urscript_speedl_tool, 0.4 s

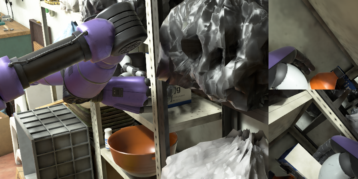R 65 510 1640, 69 18 70, 71 -1 -70, 65, tips 26 35 217, 36 127 220, 7 126 219, -22 122 213, -48 125 191. L 52 497 1764, 60 9 -79, -80 0 -60, 117, tips 27 -9 218, 37 -153 220, 7 -153 220, -22 -154 213, -48 -156 191. Camera 614, -2 31 95, 100 7 0

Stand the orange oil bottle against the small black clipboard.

speedl(in_tool([0.000, 0.000, 0.000, 0.00, 0.00, 0.00]), a=5) # right
rq_move(179) # right
set_thumb([-0.001, -0.010, 0.001]) # right
set_index([-0.001, 0.006, 0.001]) # right
set_middle([0.000, 0.004, 0.000]) # right
set_ring([0.000, 0.000, 0.000]) # right
set_little([0.000, 0.000, 0.000]) # right
speedl(in_tool([0.000, -0.003, -0.010, 0.02, 0.00, 0.00]), a=5) # left
rq_move(79) # left
set_thumb([0.000, 0.000, 0.000]) # left
set_index([0.000, 0.000, 0.000]) # left
set_middle([0.000, 0.000, 0.000]) # left
set_ring([0.000, 0.000, 0.000]) # left
set_little([0.000, 0.000, 0.000]) # left
